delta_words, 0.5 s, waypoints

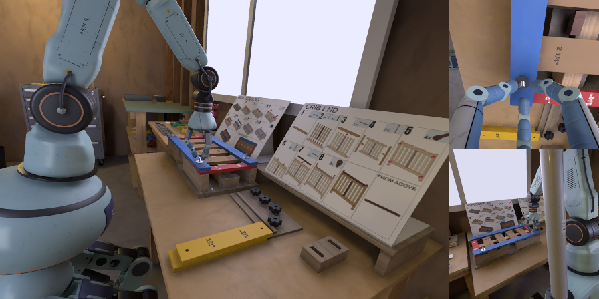R -66 221 679, 0 100 0, 100 0 2, 21, tips 0 -19 147, 16 10 147, -16 9 146. Base. Camera 340, 2 28 96, 100 -8 0

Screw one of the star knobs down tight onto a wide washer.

R right 94 up 14 near 14 ccw 10 open 18t500491500i508504500m492505500 B500500500
